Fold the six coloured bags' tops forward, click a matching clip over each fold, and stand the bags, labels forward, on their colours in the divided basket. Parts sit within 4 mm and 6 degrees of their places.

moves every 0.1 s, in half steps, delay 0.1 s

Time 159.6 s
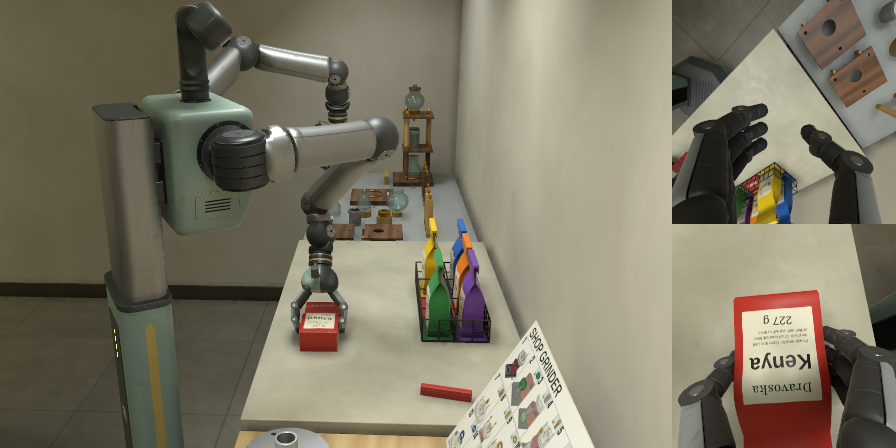C519 R487701633497582442400501505084t500445645i523547647m500547647r477547647e520586638 L499642787499600500575500566038t500529645i523473646m500473647r477473647e429551765

Rt500505501i500495500m500499500r500501500
Rm500497500r500498500
Rt500509500i500493500m500493500r500494500
R501494498504500501500i500493500
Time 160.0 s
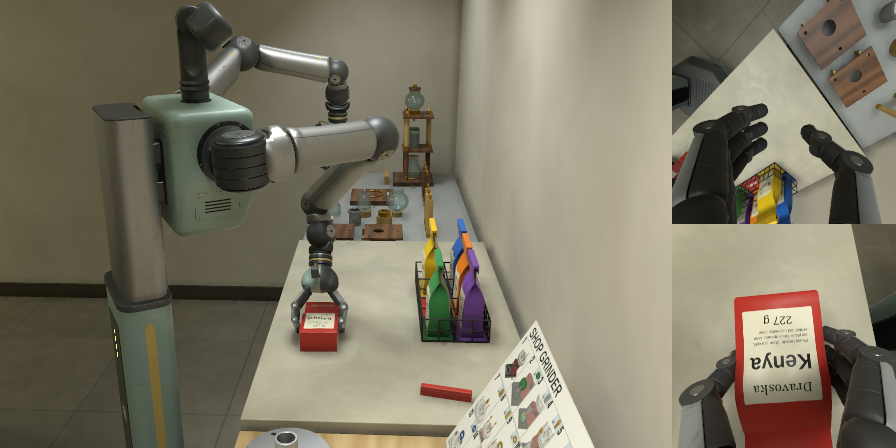C519 R487701633497582443400501505085t500445646i523547647m500548647r477549647e520586638 L499641787500600500575500566038t500529645i523473646m500473647r477473647e429550765

R509476498516498508500i500493500m500493500
R520454501531494516500t500507500
R532446502548492523500t500507500
R543446503561488528500r500497499e559420321
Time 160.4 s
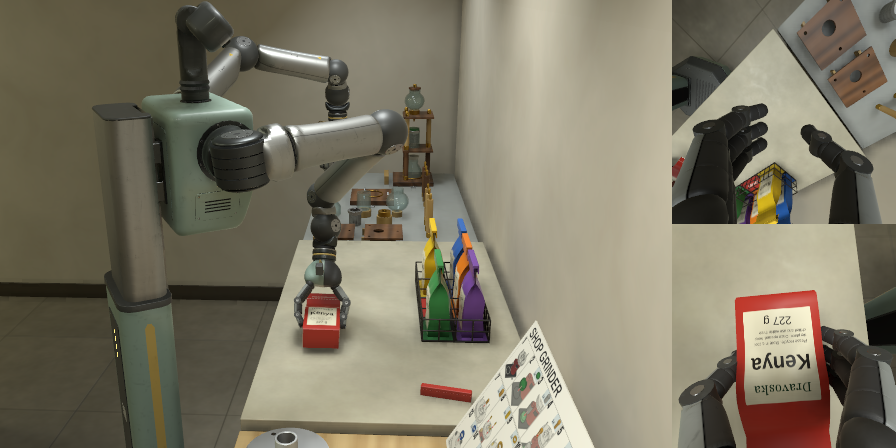C519 R489697634493588452400494503080t500447645i523545647m500545647r477546647e526580629 L499642787500600500575500566038t500529645i523473646m500473647r477473647e429550765

R545454501568486526500e542436298
R541464500567486521500t500509500i500493499m500493499r500495499e520470295
R543474501570486518500e499502289
R548484500570486516500
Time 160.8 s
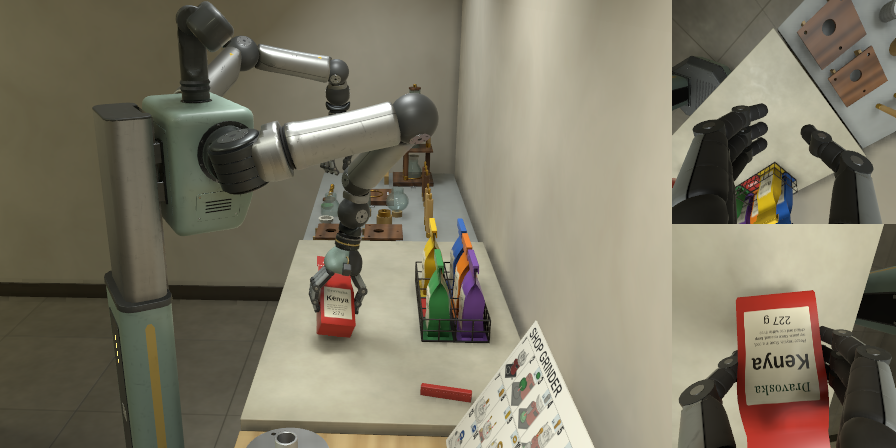C519 R498687635478598495403478486078t500448645i523543647m500544647r477544646e535567588 L499641787500600500575500566038t500529645i523473646m500473647r477473647e429550765

R550496499573486513500
R554510500578488510500e444586326
R552520497575490505500e438604364
R549528494568492499500e448596408
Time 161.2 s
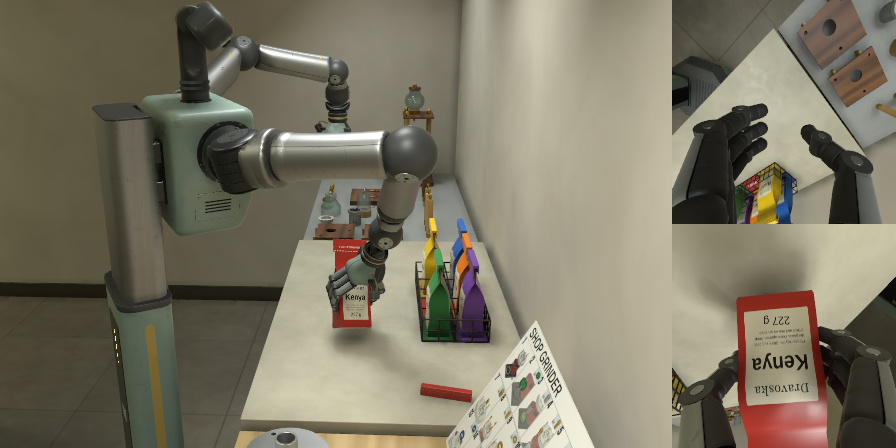C519 R507686637467584543408481465076t500449645i523542646m500542646r477543646e528578547 L499641786500600500575500566038t500529645i523473646m500473647r477473647e429550765

R536528495552496497500e468570457
R521526497538498497500e479556478
R509520498523500498500e490536491
Re495520497
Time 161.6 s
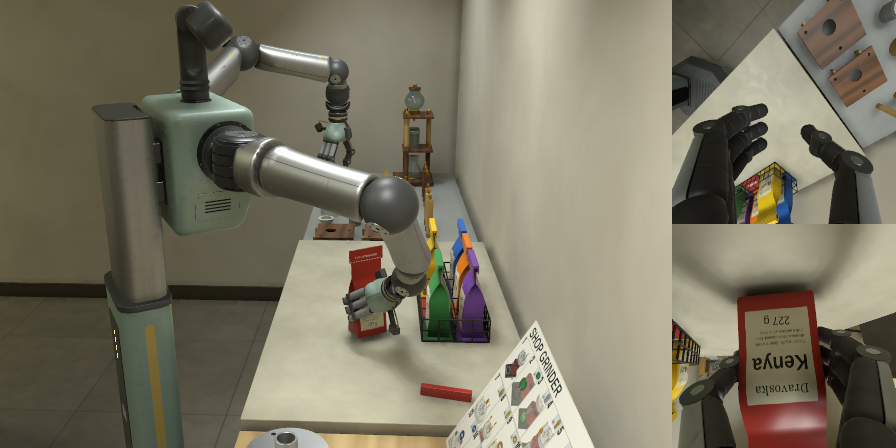C519 R516692637464561571410498456075t500450645i523542646m500542646r477543646e519594533 L499641786499600500575500566038t500529645i523473646m500473647r477473647e430550765

Rt500509500i500493500m500494500r500495500
R498500499500500500500
R498500499
hold
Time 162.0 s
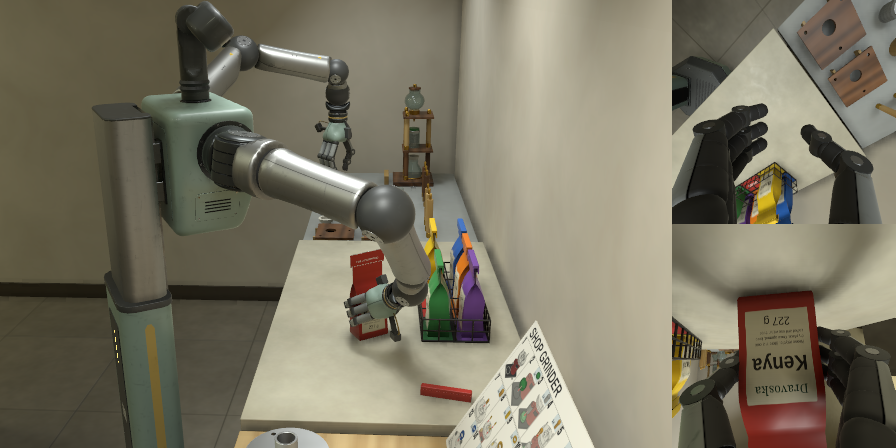C519 R516693637465558574410501457074t500450645i523541646m500541646r477542646e518597532 L499641786500600500575500566038t500529645i523473646m500473647r477473647e430550765

Rt500505500i500497500m500497500r500499500
R498500499t500501500i500499500m500499500r500501500
R500500500t500499500i500501500m500501500
Rt500499500i500501500m500502500r500501500e498510499
R500498500t500499500i500502500r500502500
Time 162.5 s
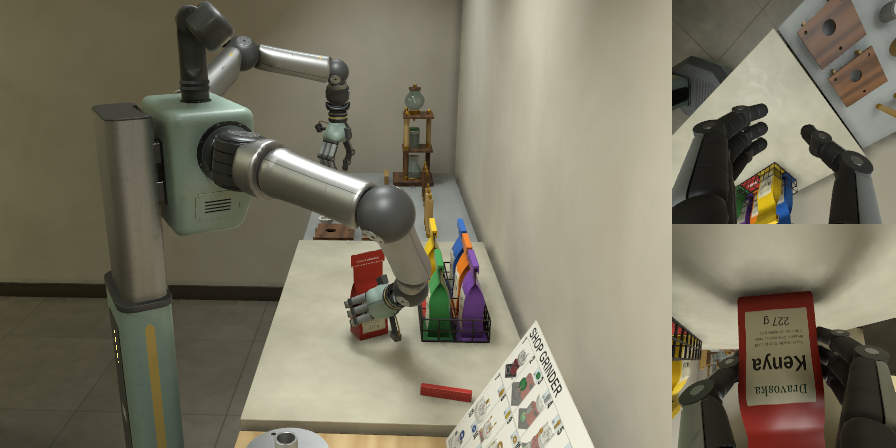C519 R517693637465558574410500457075t500449645i523541646m500541647r477542646e518597532 L499641786499600500575500566038t500529645i523473646m500473647r477473647e430550765

Rt500499500m500502500r500502500
R500498500t500496500i500505500m500504500r500505500
R502498501t500493500i500512500m500510500r500510500
Rt500490500i500514500m500513500r500512500
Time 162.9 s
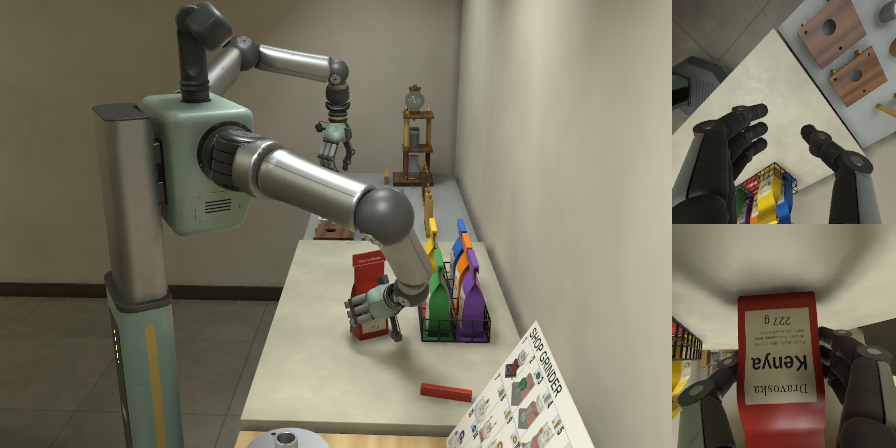C519 R517693637465558574410500457079t500447645i523544646m500544647r477544646e518598532 L499641786499600500575500566038t500529645i523473646m500473647r477473647e430550765

R502496501t500490500i500513500m500514500r500513500
R503492495t500490500i500511500m500512500r500512500
R509480482t500491500i500510500m500511500r500511500
R513466466t500494500
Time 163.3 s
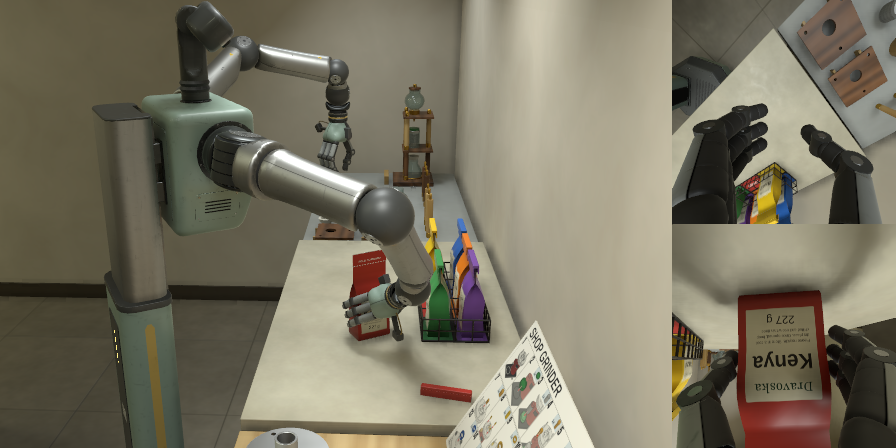C519 R518693637465558574410500457105t500436645i523559647m500559647r477559647e517598531 L499641787499600500575500566038t500529645i523473646m500473647r477473647e430550765

R518454453t500498500
R518456455t500501500
R511474474
hold
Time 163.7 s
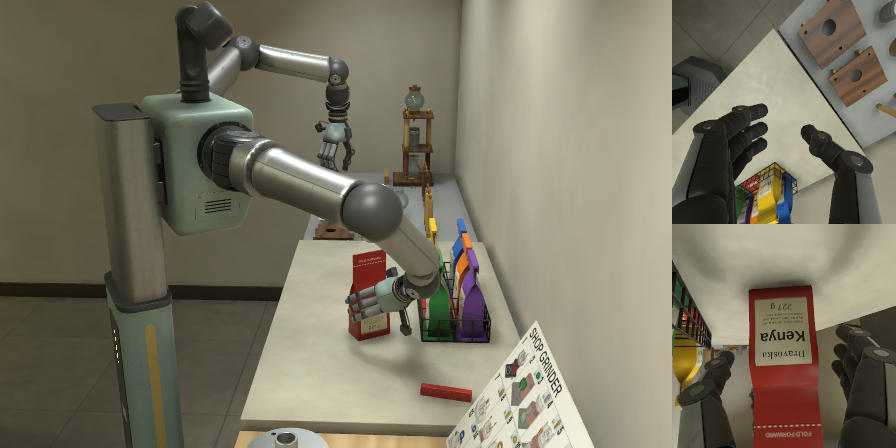C519 R522684627465558574410501457116t500432645i523566647m500566647r477566647e511593523 L499641786500600500575500566038t500529645i523473646m500473647r477473647e430550765

hold
hold
hold
hold
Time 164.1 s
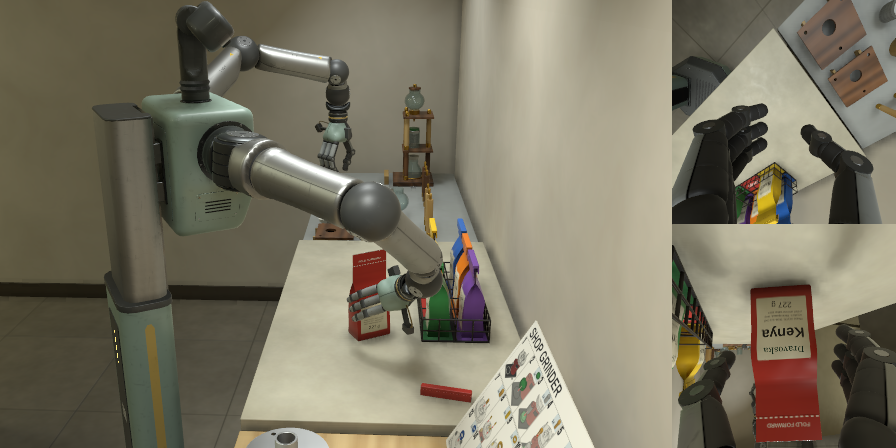C519 R522684627465557574410500457116t500432645i523566647m500566647r477566647e511593524 L499641787499600500575500566038t500529645i523473646m500473647r477473647e430550765

R496498499
hold
hold
R502474494499494489500t500501500i500499500r500499500
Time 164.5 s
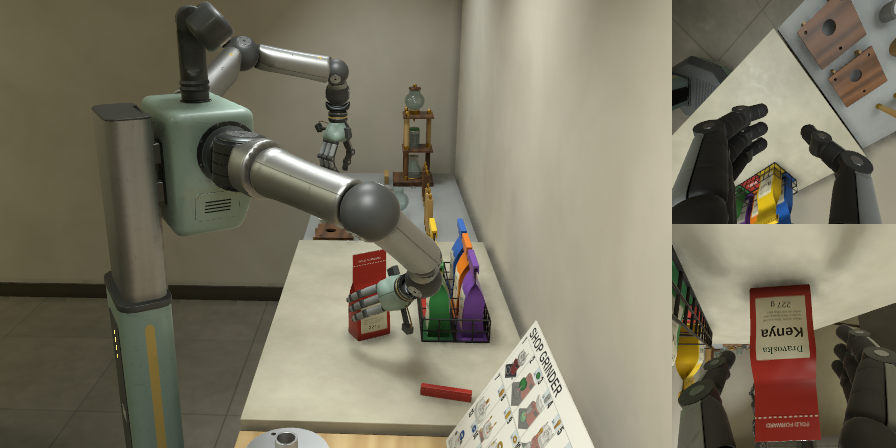C519 R522684627465557574410501457116t500432645i523566647m500566647r477566647e511593523 L499641786499600500575500566038t500529645i523473646m500473647r477473647e430550765

R507446489496486476500t500505500i500496500m500496500r500496500
R509416496490472460500t500508500i500492500m500493500r500492500
R507400504485460446500t500510500i500490500m500490500r500490500
R507390512481448437500t500509500i500489500m500489500r500489500
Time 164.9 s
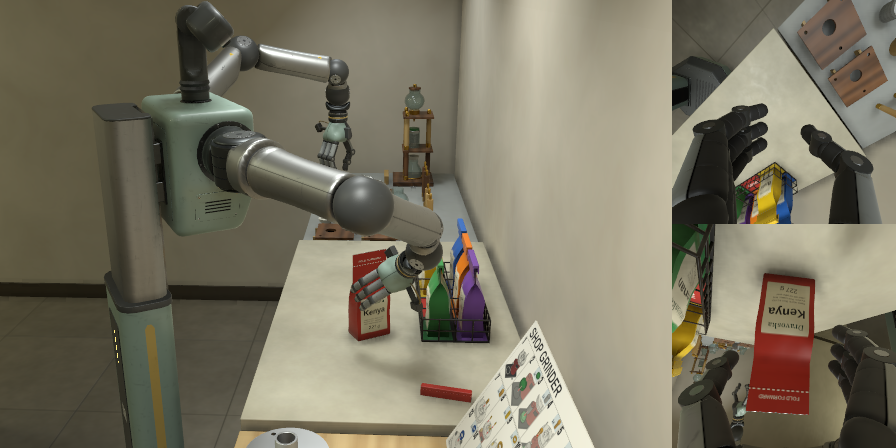C519 R524671626468568566419517443105t500438645i523560647m500561647r477560647e508589520 L499641786499600500575500566038t500529645i523473646m500473647r477473647e430550765

R504392516479440437500t500507500i500489500m500489500r500489500e537440539
R500396525474434440500t500506500i500489500m500489500r500489500
R493408535471430445500t500506500i500489500m500489500r500489500
R475432556469426451500t500507500i500489500m500489500r500489500
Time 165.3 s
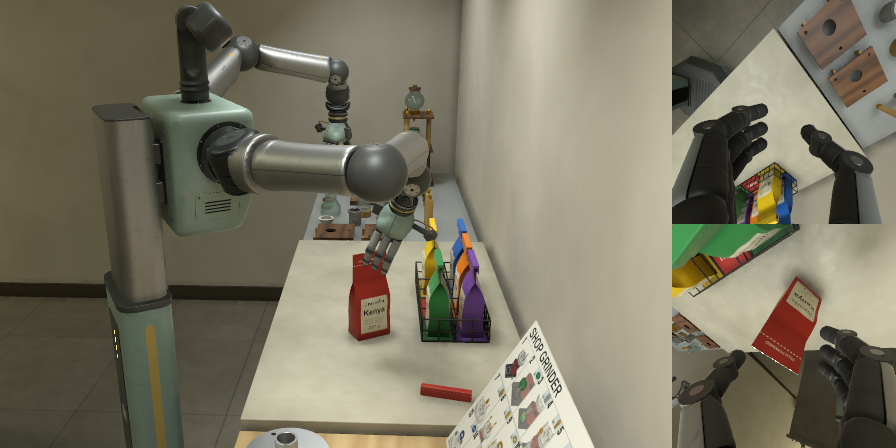C519 R525649630480589541466533412084t500446645i523547647m500548647r477547647e514577527 L499641786499600500575500566038t500529645i523473646m500473647r477473647e430551765

R459466570469428459500t500508500i500488500m500488500r500488500
R448496581467430467500t500509500i500488500m500488500r500488500
R442518580468438473500t500510500i500488500m500488500r500488500e537430698
R450526564476452481500t500510500i500495500m500495500r500495500e512444667
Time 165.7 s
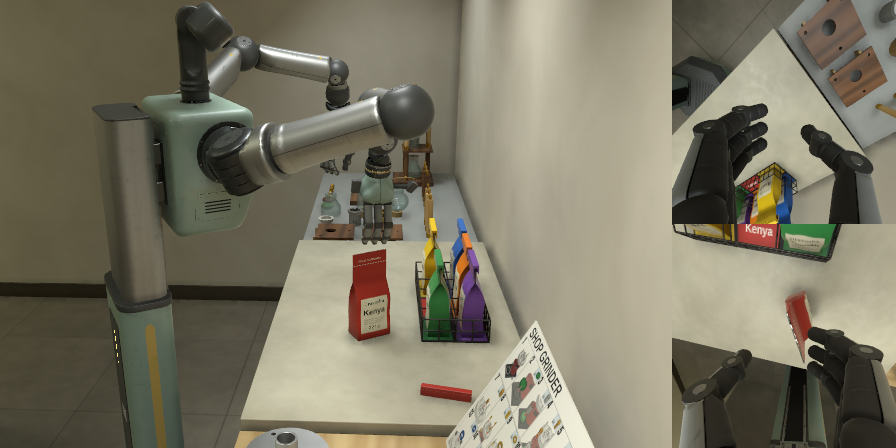C519 R517644644494599511523512403063t500454645i523533647m500534647r477533647e528558559 L499641787499600500575500566038t500529645i523473646m500473647r477473647e430551765

R465526540484468490500t500510500i500495500m500495500r500495500e495460616
R481516516493484496500t500510500r500498500e495480561
Rt500511500
R499498496t500503499i500497499m500497499r500497499
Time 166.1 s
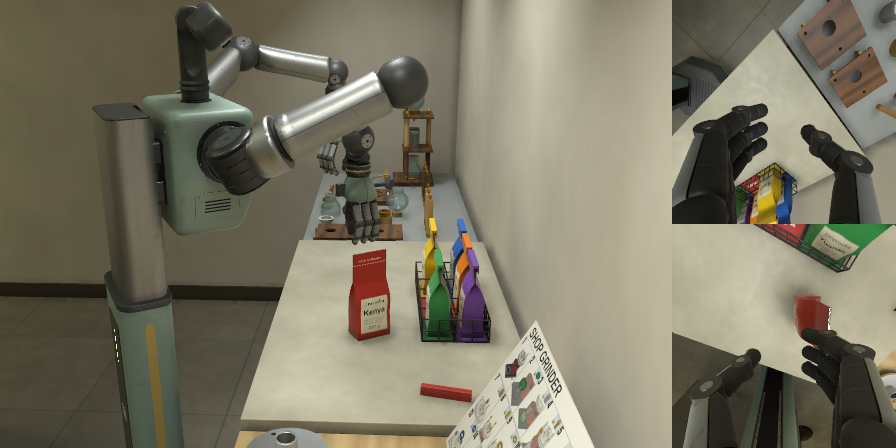C519 R511648652500600499543499410046t500465646i523528647m500528647r477528647e529549586 L499641787500600500575500566038t500529645i523473646m500473647r477473647e429550765

Rt500502500i500499500m500499500r500499500
Rt500503500
Rt500504499i500499500m500499500r500499500
Rt500502500i500501500m500500499r500501500
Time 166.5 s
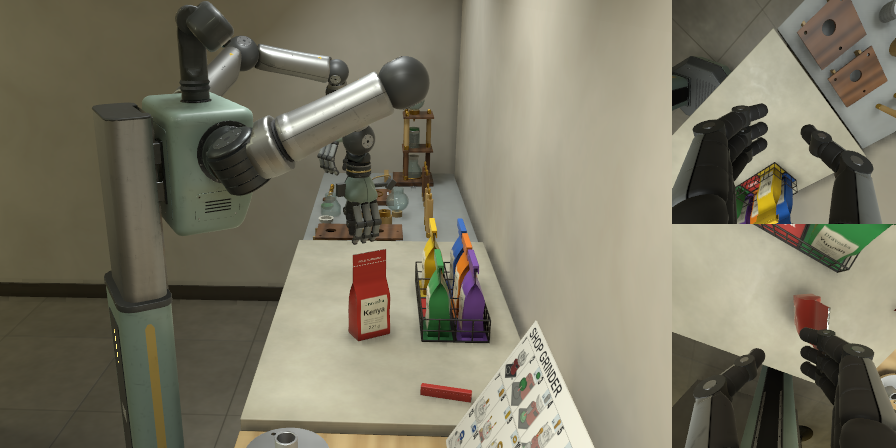C519 R511648652500600500542500409040t500469645i523526647m500527647r477527647e529549585 L499641787499600500575500566038t500529645i523473646m500473647r477473647e429550765

R501498498t500501500m500500499
Rt500501500m500501500r500501500
hold
hold
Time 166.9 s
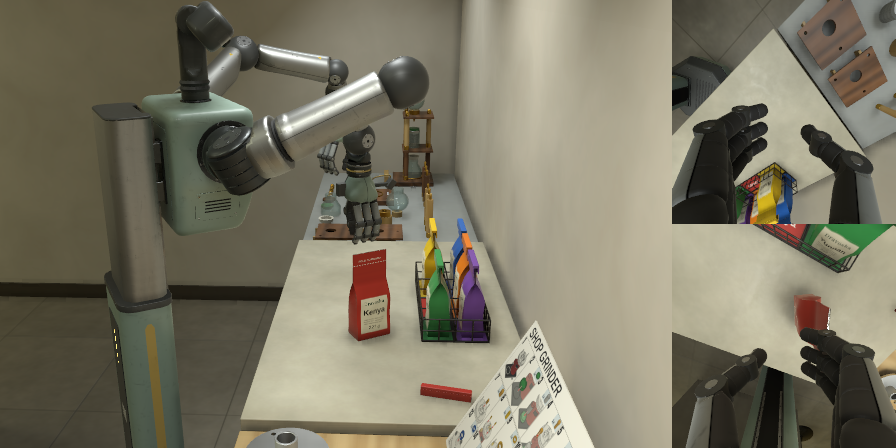C519 R512648652500600500542500409039t500471645i523527647m500527646r477527647e529549585 L499641787500600500575500566038t500529645i523473646m500473647r477473647e429550765

R503516490
R507530481
R511532472
R512526468501500498500
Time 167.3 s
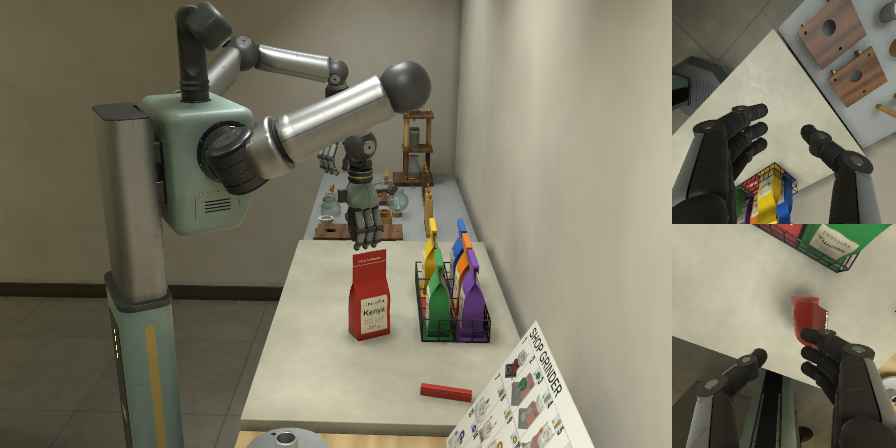C519 R513652650500600500542500409039t500471645i523527647m500527646r477527647e530551584 L499641787500600500575500566038t500529645i523473646m500473647r477473647e429550765

R513518464
R514514462
R513518464
R512526470
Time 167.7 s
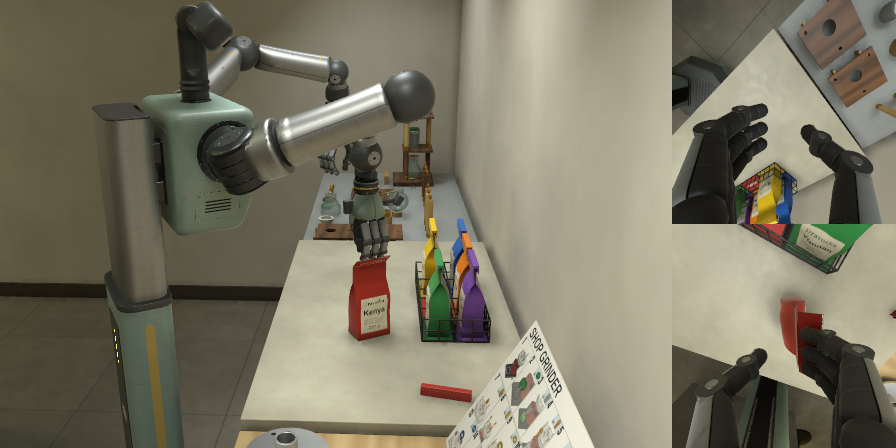C519 R516657642501600500542500409039t500471645i523527647m500527646r477527647e531554578 L499641787500600500575500566038t500529645i523473646m500473647r477473647e429550765

R507532479
R503536490e507518504
R497532503
R493526513
